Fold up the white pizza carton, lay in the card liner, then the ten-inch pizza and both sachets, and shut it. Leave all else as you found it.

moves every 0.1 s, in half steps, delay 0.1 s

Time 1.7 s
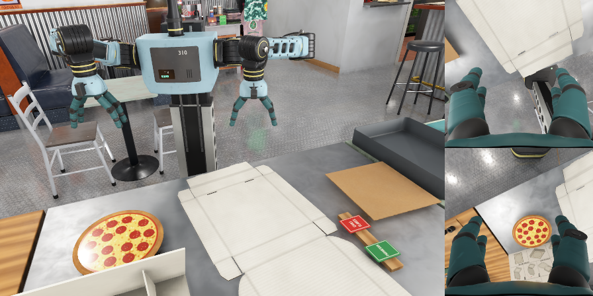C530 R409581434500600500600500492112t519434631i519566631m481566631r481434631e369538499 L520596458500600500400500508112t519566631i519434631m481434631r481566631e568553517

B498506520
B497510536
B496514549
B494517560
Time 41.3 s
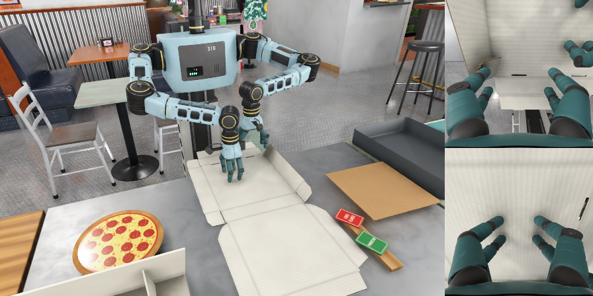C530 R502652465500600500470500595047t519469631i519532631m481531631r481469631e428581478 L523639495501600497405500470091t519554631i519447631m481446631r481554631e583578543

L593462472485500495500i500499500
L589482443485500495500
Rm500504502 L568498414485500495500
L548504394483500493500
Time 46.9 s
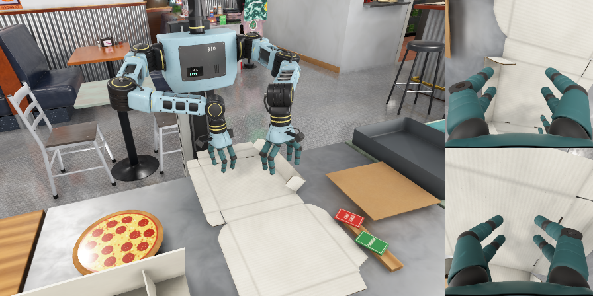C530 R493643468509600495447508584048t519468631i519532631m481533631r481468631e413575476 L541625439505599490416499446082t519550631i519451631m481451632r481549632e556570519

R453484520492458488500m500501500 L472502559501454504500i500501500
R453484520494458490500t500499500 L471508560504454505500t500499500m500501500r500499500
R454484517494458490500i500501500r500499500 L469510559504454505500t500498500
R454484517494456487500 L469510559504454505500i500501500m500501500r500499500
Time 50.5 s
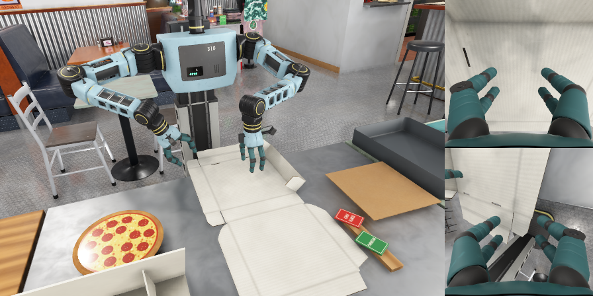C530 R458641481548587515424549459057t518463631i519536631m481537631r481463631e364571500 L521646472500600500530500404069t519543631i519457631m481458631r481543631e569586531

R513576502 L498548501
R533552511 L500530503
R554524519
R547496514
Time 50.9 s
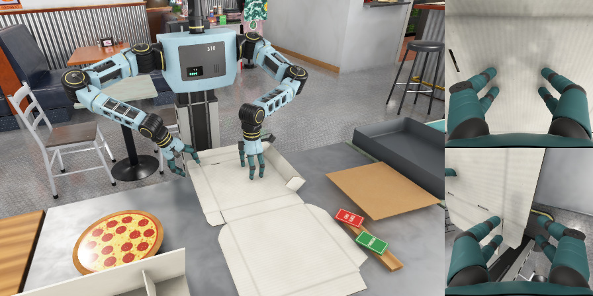C530 R461653481548586516424550458057t518463631i519537631m481537631r481463631e369575496 L521653471500600500530500404069t519543631i519457631m481457631r481543631e567588531

R527478506 L501520502
R510464502
R507454502 Lt499500500
R513452502i500494500
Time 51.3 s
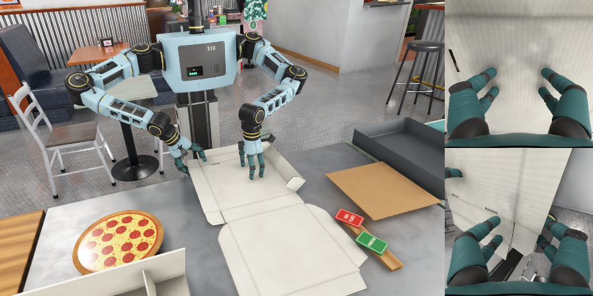C530 R466651483548587515424549458062t518463631i519542631m481537631r481463631e372576493 L521653471500600500529500404069t519543631i519457631m481457631r481543631e567589531

R520450504i500492500
R527454506i500489500 Lm500500501
R532458509i500487500 Li500500501
R539464511i500486499
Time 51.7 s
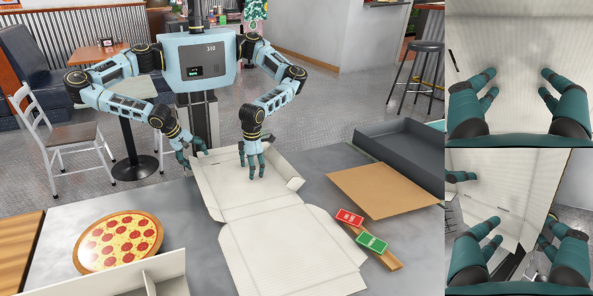C530 R469644484548586515424550459065t518463631i519545631m481538631r481463631e372574493 L521653471500600500530500404070t518543631i519457631m481457631r481542631e567589531

R545472511i500485499 Lt500500501
R549480513i500483499 Lm500500501
R550490515i500482498m500498499 Li500500501r500501501
R551500516i500481498e542502472
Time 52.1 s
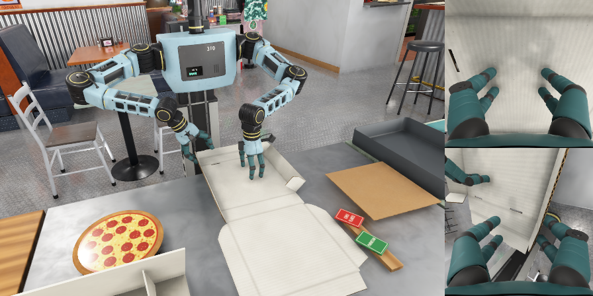C530 R475640486548587515423549459064t518463631i519544631m481538631r481463631e376574489 L521653471500600500529500404070t518543631i519457631m481457631r481542631e567588531

R549506516i500481498m500499500e541504474 Lm500500501
R536506511i500481498e530504482
R515500502497500500500t500498500i500483499m500502501r500498500 Lt500501500
R477488483493502504500m500502500
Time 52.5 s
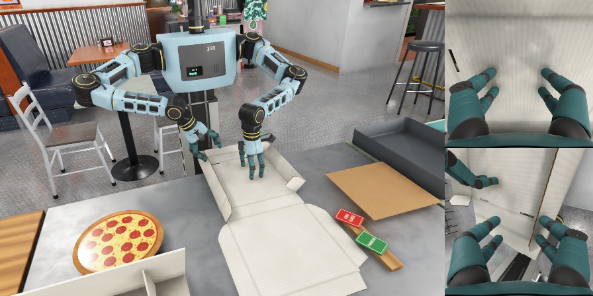C530 R482640488547587515423549458058t518463631i519538630m481537631r481463631e383575485 L521652471500600500529500404069t518542631i519457631m481457631r481542631e567588531

R445476458487506506500t500496500i500491500m500504500r500496500
R438476427481508509500i500496500
R457484402480510510500t500496500i500503501m500504500r500496500 Lr500502500
R490494386478510511500i500507501
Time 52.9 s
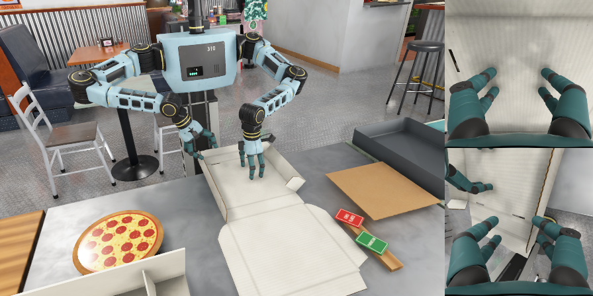C530 R476638482545589507421544458052t518460631i519528630m481540631r481460631e378572488 L521652471500600500529500404069t518543631i519457631m481457631r481543631e567589531

R521500381479512513500t500496500i500514501m500504500r500496500
R540504382478512511500i500513500
R549504383476512513500t500496500i500512500m500504500r500496500e579494457
R552504383476512513500
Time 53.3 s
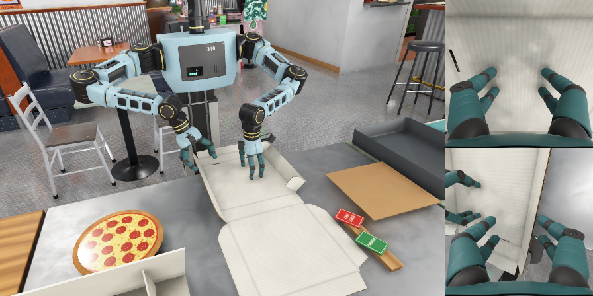C530 R477637462539592494415533458067t518456631i519539631m481544631r481457631e383571484 L521652471500600500529500404069t518543631i519457631m481457631r481543631e567589531

R553504382475512511500t500496500i500507500m500504500r500495500
R552506383477512510500
R552506383475512511500t500496500i500505500m500504500r500496500
R552508383475512511500
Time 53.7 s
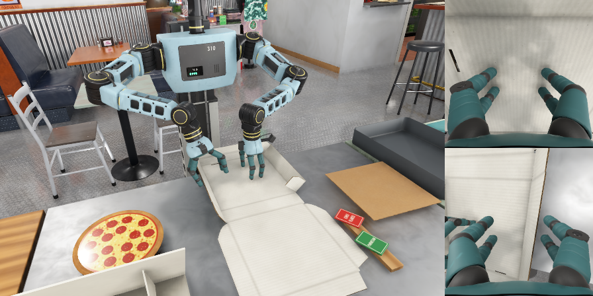C530 R486638441532593480411522460079t518452631i519548631m481547631r481452632e398571478 L521652471500600500529500404069t518543631i519457631m481457631r481543631e567588531

R554512386475512511500t500496500i500504500m500505500r500496500
R557524389475512511500
R556536397475512511500t500497500i500504500m500504500r500496500 Lm500499500
R548540418475512511500t500498500m500503500
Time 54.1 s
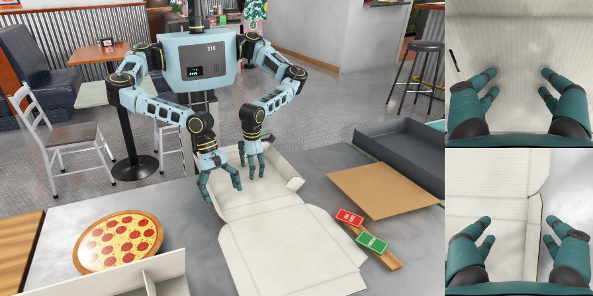C530 R495641421524591466407511464088t518448631i519552631m481552631r481449632e417573475 L521652471500600500529500404069t518543631i519457631m481457631r481543631e567588531

R539534444477510510500
R537514470483508507500 Lt500501499
R540498488 Lr500502500
R533492498
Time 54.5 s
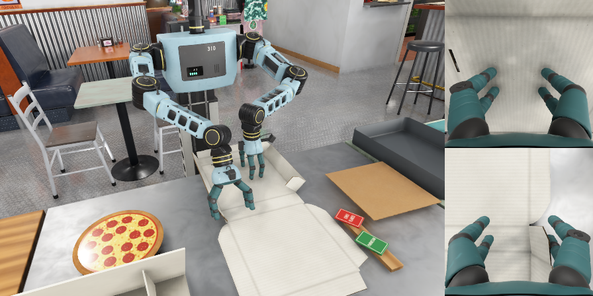C530 R502646409516588455405501469092t518446631i519554632m481556631r481446632e435577479 L521653471500600500529500404070t518543631i519457631m481457631r481543631e567588531

Rm500498500 Lt500500501
R506498500497500500500
Rm500497500
Lt500499500
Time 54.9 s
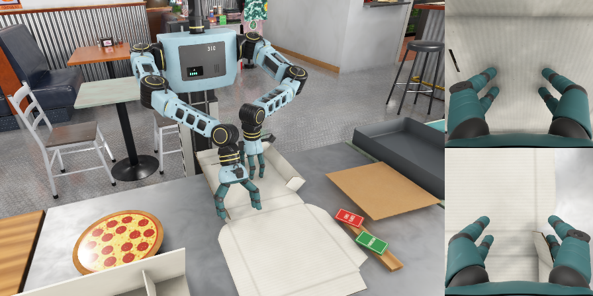C530 R506645409515587453405500470092t518446631i519554632m481556631r481446632e440577480 L521653471500600500529500404070t518544631i519457631m481457631r481543631e567588531

hold
R510494505m500497501
R522488513
R532482525 Lm500499501
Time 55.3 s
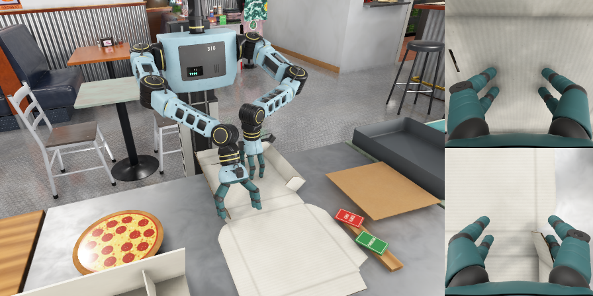C530 R506645409515587452405500470092t518446631i519554632m481555631r481446632e439577480 L521653471500600500529500404070t518544631i519457631m481457631r481543631e567588531

R533480535 Lt500498501
R528482544503500500500
R517486549507500502500
R507490550512500505500
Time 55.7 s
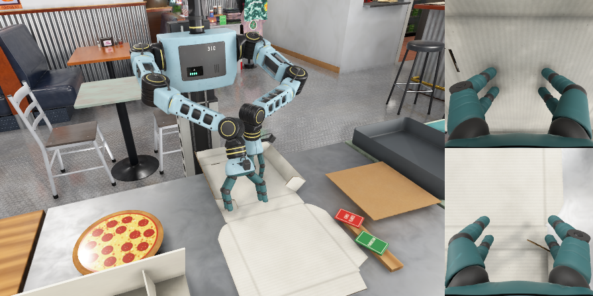C530 R512642414515587452405500470092t518446631i519554632m481554631r481446632e441575480 L521653471500600500529500404070t518543631i519457631m481457631r481543631e567588531

R498496549521500506500
R488502547528500507500
R479508543532500509500 Lt500498500i500501500
R469512535533500511500
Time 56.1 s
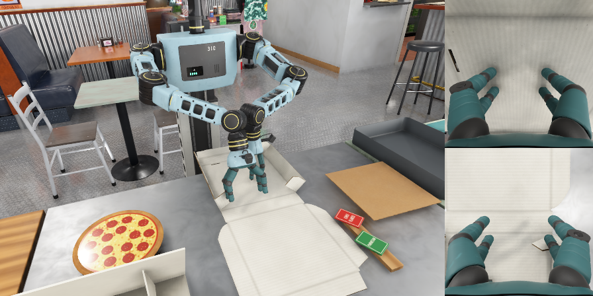C530 R512641423512591461405500470092t518446631i519554632m481553631r481446632e439574479 L521652471500600500529500404070t518543631i519457631m481457631r481544631e567588531

R464518529533500511500
R462520520530500510500m500501500
R464520510526500509500
R470516505519500507500 Lr500500501
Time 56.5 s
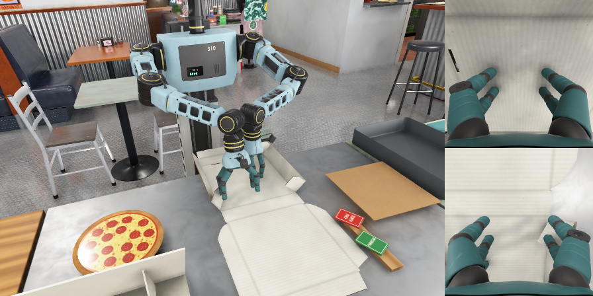C530 R506643429507598480405500470092t518446631i519554632m481552632r481446632e438575479 L521653471500600500529500404070t518543631i519457631m481457631r481544631e567588531

R476512503 Lm500500501
R484508500m500502499
R489506499501502502500m500503499
R499480493
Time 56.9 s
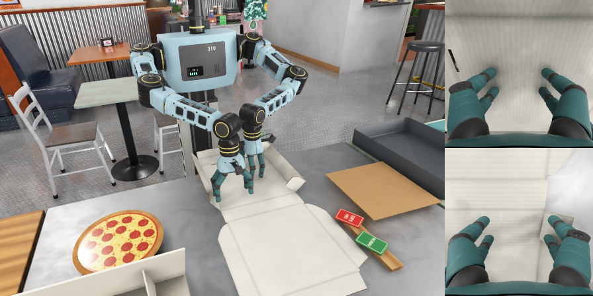C530 R502646430504599488405500470092t518446631i519554632m481553632r481446632e438576479 L521652471499600500529500404070t518543631i519457631m481457631r481544631e567588531

R510440484503500500500
R500414482503500500500 Lt501498500r500499500
R469412492504500502500 Li500502500m500501500
R434432510m500501500 Li500502501
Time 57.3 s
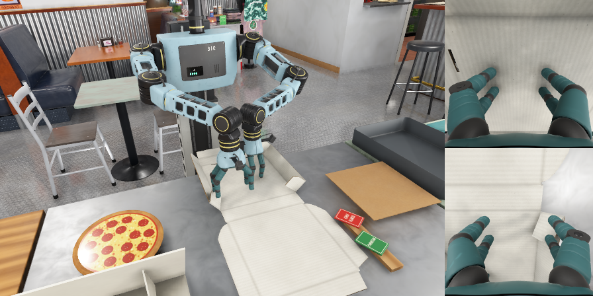C530 R502638428504599489405500470092t518446631i519554632m481555631r481446632e439572479 L521652471499600500529500404070t519543631i519457631m481457631r481543631e567589531

R407458531504500502500m500500501
R404484555504500502500 Lt500498501
R418502583507500502500m500499500
R438514602
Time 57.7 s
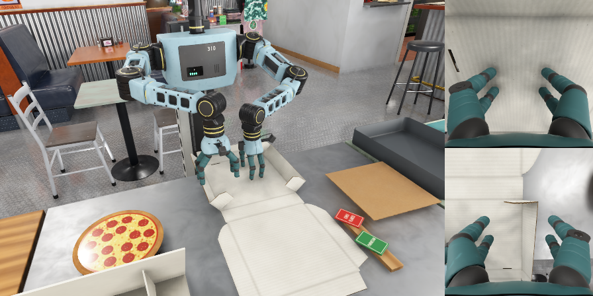C530 R489629432503599490405500470092t518446631i519554632m481555631r481446632e421567475 L521653471500600500529500404070t519543631i519457631m481457631r481544631e567588531

R449518614507500502500
R454520617e431498510 Li500502501r500498500
R454522617507500502500
R455522619508500503500
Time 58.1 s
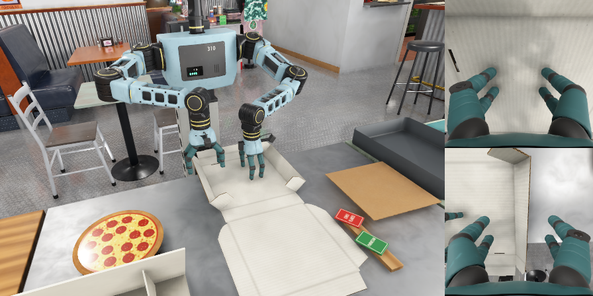C530 R479631450503600492405500470092t518446631i519554632m481554631r481446632e405568476 L521653471500600500529500404070t519543631i519457631m481457631r481544631e567588531

R455522619
R455522619507500502500 Li500503501m500501501
R457524618507500502500 Lt499497500r500498500
R463538612 Lr500497500
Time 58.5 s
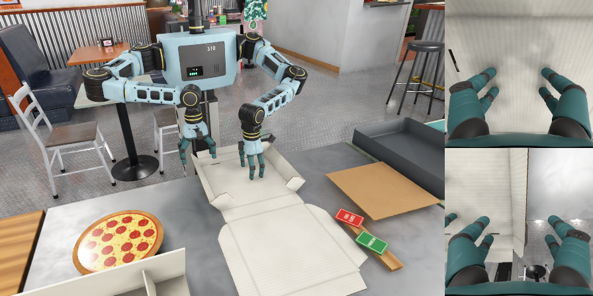C530 R471635470502600494405500470092t518446631i519554632m481554631r481446632e395568479 L521653471500600500529500404070t519543631i519457631m481457631r481544631e567588531

R469558604507500502500
R484574594507500502500
R501580587
R522566571504500502500
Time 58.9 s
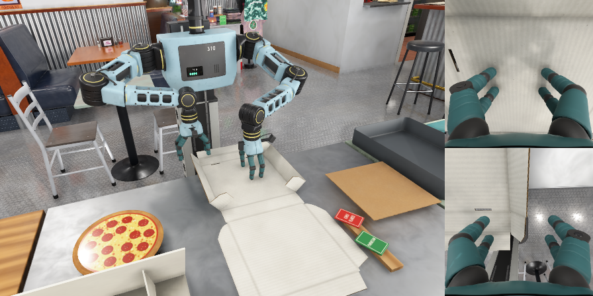C530 R465643489501600497405500470092t518446631i519554632m481554631r481446632e391573481 L521653471500600500530500405070t519543631i519457631m481457631r481543631e567588531

R541540549504500502500
R541516528504500502500 Lm500502500
hold
hold
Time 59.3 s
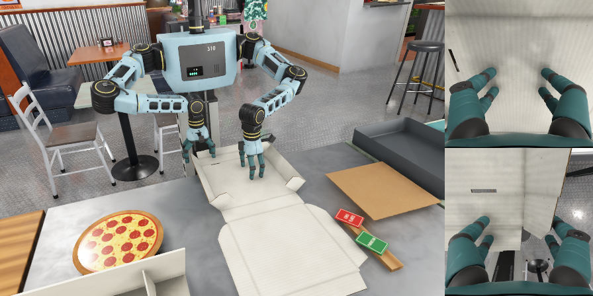C530 R471652498499600499405499470092t518446631i519554632m481554631r481446632e399580479 L521653471500600500530500405070t518543631i519457631m481457631r481543631e567588531

Lt500498500i500504500
Lm500502501
hold
Ri500499500 Lm500502501r500497501
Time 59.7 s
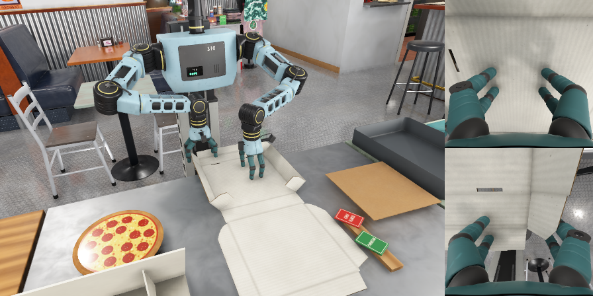C530 R472652499500600500405499470093t518446631i519555631m481554631r481446632e400580479 L521653471500600500530500405070t518543631i519457631m481457631r481543631e567589531

hold
R502502499
R500502497
Lt500498501i500504501
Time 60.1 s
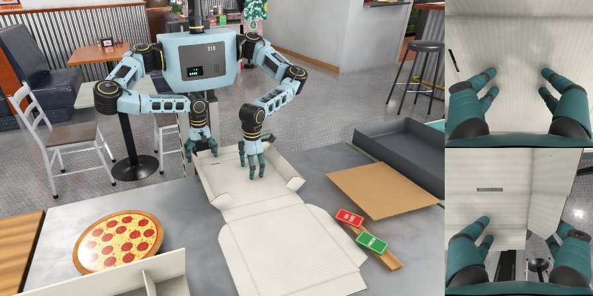C530 R472652499500600500405500470093t518446631i519555631m481554631r481446632e400580479 L521653471500600500530500404070t519543631i519457631m481457631r481543631e567589531

hold
hold
Lm500503501
hold
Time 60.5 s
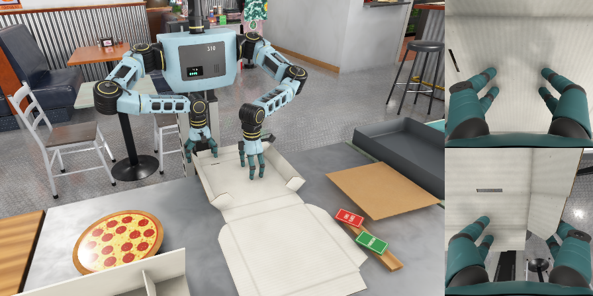C530 R472652499500600500405500470093t518446631i519555631m481554631r481446632e400580479 L521652471500600500530500404070t519543631i519457631m481457631r481543631e567589531

R504498502
R522482510e522492492
R540468518e542488487 L500524503
R551462519 Lr500496500
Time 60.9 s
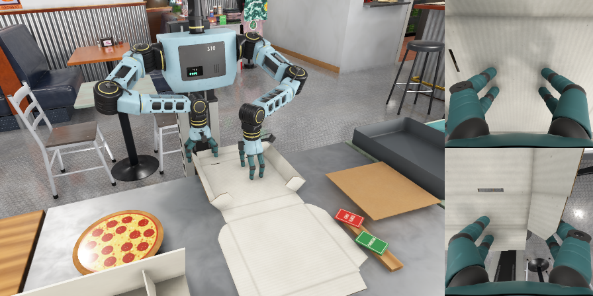C530 R473651499500600500404500470093t518446631i519555631m481554631r481446632e401580479 L521652471500600500530500404070t519543631i519457631m481457631r481543631e567589531

R552468510 L501526504
R551476498
R548480488
R545482476 Lt500497500
